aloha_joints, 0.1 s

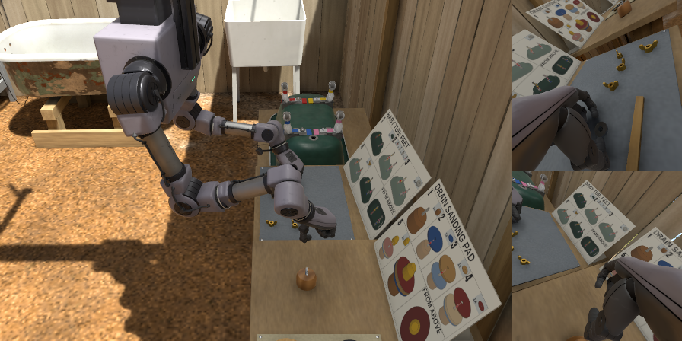R joints 10 -5 107 18 -88 -37, 495 -176 168, 0 0 -100, 76 66 0, 20, tips 15 22 108, 23 71 109, 5 44 74, -11 40 66, -27 38 59. L joints -17 5 105 27 -57 -39, 353 238 6, 0 0 -100, -83 55 0, 21, tips 15 -22 109, 23 -71 110, 5 -44 74, -11 -40 66, -27 -38 59. Torso joints 589. Base. Camera 550 -1112 1111, -19 77 -60, 98 22 -3
[-0.303, 0.092, 1.828, 0.477, -0.994, -0.686, 0.22, 0.015, -0.022, 0.109, 0.023, -0.071, 0.110, 0.005, -0.044, 0.074, -0.011, -0.040, 0.066, -0.027, -0.038, 0.059, 0.166, -0.090, 1.875, 0.321, -1.535, -0.651, 0.21, 0.015, 0.022, 0.108, 0.023, 0.071, 0.109, 0.005, 0.044, 0.074, -0.011, 0.040, 0.066, -0.027, 0.038, 0.059, 0.589, 0.000, 0.000, 0.000]

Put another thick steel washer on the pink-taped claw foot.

[-0.298, 0.086, 1.794, 0.482, -0.967, -0.705, 0.22, 0.015, -0.022, 0.109, 0.023, -0.071, 0.110, 0.005, -0.044, 0.074, -0.011, -0.040, 0.066, -0.027, -0.037, 0.059, 0.166, -0.089, 1.875, 0.322, -1.535, -0.650, 0.21, 0.015, 0.022, 0.108, 0.023, 0.070, 0.109, 0.005, 0.044, 0.074, -0.011, 0.040, 0.066, -0.027, 0.038, 0.059, 0.589, 0.000, 0.000, 0.000]
